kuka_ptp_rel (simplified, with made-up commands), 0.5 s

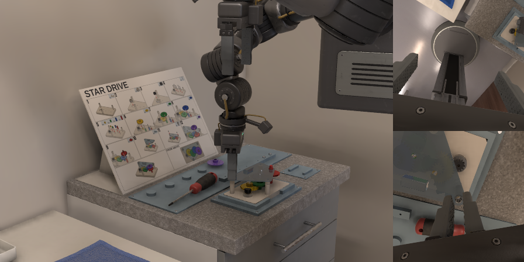R joints 74 29 -108 113 -72 -23 160, 398 -195 68, 0 0 -100, -22 98 0, 14. L joints 119 5 -86 133 -74 25 -137, 315 38 394, 0 0 -100, 0 -100 0, 110. Torso joints 924. Camera -27 1119 593, 35 -89 -29, -93 -37 0

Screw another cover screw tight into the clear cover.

R: PTP_REL {A1 1.57, A2 0.64, A3 -0.01, A4 1.96, A5 -0.81, A6 0.93, A7 -5.45}
R: GRIP(20.9)
